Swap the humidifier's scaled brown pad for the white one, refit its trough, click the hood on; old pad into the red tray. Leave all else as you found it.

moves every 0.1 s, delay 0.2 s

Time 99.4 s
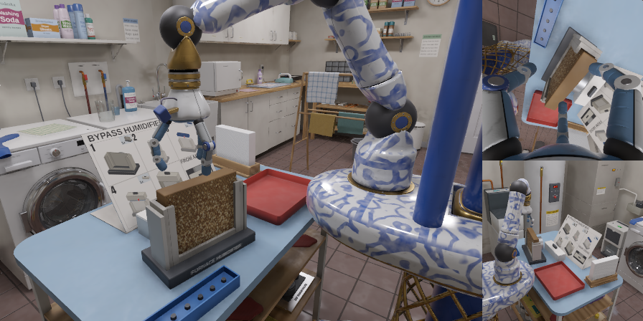C520 R474554398500600499432500574091t500446647i546527647m454527646e549469423

R502512519
R501515510
R501514504
R500510500
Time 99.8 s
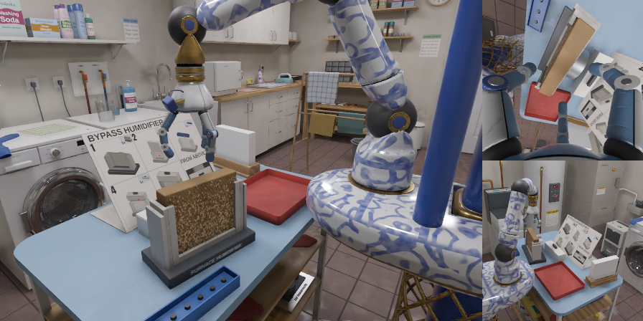C520 R475557407500600500433500574091t500446647i546527647m454527646e550468426

R500506499
hold
hold
R501508501
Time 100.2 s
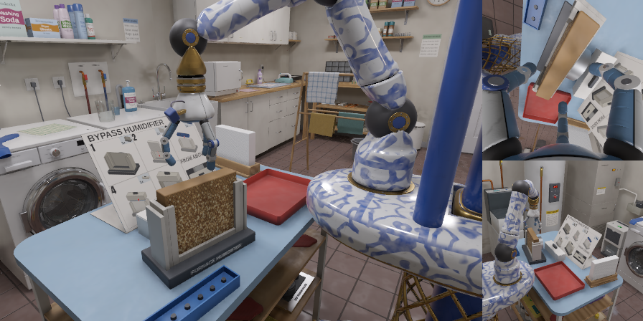C520 R475561407500600500433500574091t500446647i546527647m454527646e549469426

R501518501
R500525501
R500528501
R500524501e490507504
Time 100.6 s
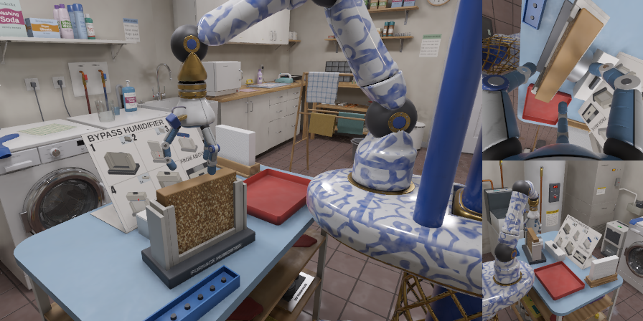C520 R475566408500600500433500574091t500446647i546527647m454527646e547470426

R500517500
R501508500
hold
hold
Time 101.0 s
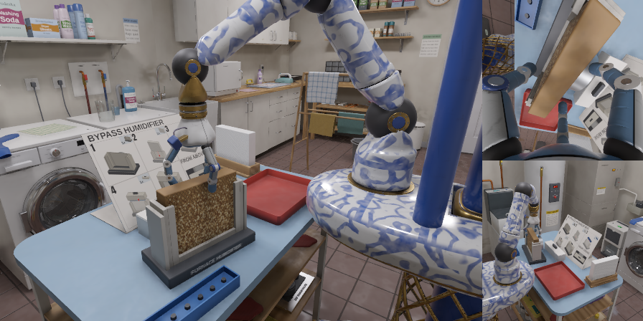C520 R475575408500600500433500574091t500446647i546527647m454527646e544472427

hold
Rt500510500i491495500m509495500
R500500500t500523500i483490500m516490500
Rm515491500
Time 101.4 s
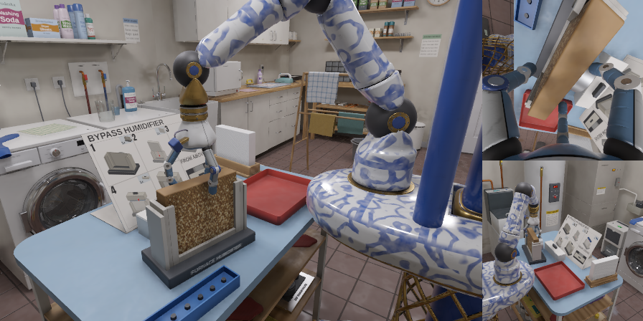C520 R475575408500600500433500574091t500447647i546527647m454527646e544472427

hold
Rt500506500m505497500
Rt500508498i495495499m506495499
Rt500511497i493493498m508493499
